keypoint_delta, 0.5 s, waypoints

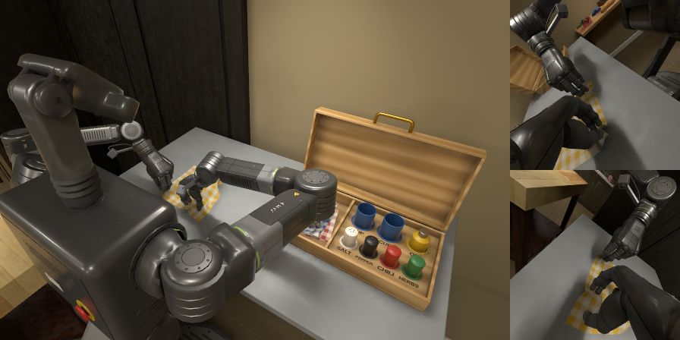R -217 686 696, 0 100 0, -78 0 63, 39, tips 15 20 124, 23 74 126, 7 73 125, -10 40 66, -21 39 60. L -343 689 783, 0 100 0, -83 0 55, 0, tips 16 -40 125, 23 -59 124, 7 -53 127, -10 -43 56, -22 -42 51. Base. Camera 724, -1 62 79, 100 1 0

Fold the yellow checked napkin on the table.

R504510489492500496509500502t500500500i500500500m500500500r500500499l500500500 L500500500504500498497500503t500488496i500502500m499509496r500500500l501501501 B500500500
